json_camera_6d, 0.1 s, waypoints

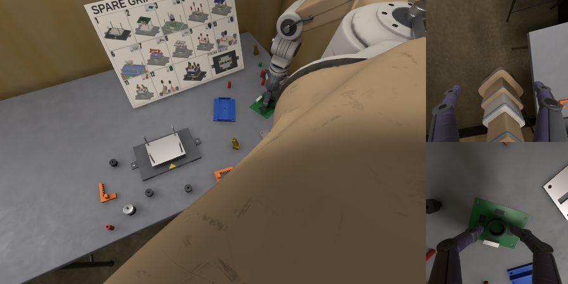R 209 -156 780, 0 50 86, -44 78 -45, 48, tips 0 -33 146, 0 32 147. L -461 391 237, 0 50 86, -22 -84 49, 126, tips 0 75 146, 0 -74 147. Base. Head -54 60. Camera 618, 0 -50 -87
{"right": {"position": [0.209, -0.156, 0.780], "rotation": [0.898, 0.382, -0.219, -0.440, 0.776, -0.452], "gripper": 0.048, "thumb": [0.000, -0.033, 0.146], "index": [0.000, 0.032, 0.147]}, "left": {"position": [-0.461, 0.391, 0.237], "rotation": [-0.974, 0.193, -0.114, -0.225, -0.842, 0.490], "gripper": 0.126, "thumb": [0.000, 0.075, 0.146], "index": [0.000, -0.074, 0.147]}, "base": [0.000, 0.000, 0.000], "head": [-0.943, 1.046]}

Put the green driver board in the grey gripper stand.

{"right": {"position": [0.209, -0.155, 0.783], "rotation": [0.899, 0.381, -0.215, -0.438, 0.779, -0.450], "gripper": 0.049, "thumb": [0.000, -0.033, 0.146], "index": [0.000, 0.032, 0.146]}, "left": {"position": [-0.461, 0.391, 0.237], "rotation": [-0.976, 0.186, -0.110, -0.216, -0.845, 0.489], "gripper": 0.126, "thumb": [0.000, 0.075, 0.146], "index": [0.000, -0.074, 0.147]}, "base": [0.001, 0.000, 0.001], "head": [-0.940, 1.045]}
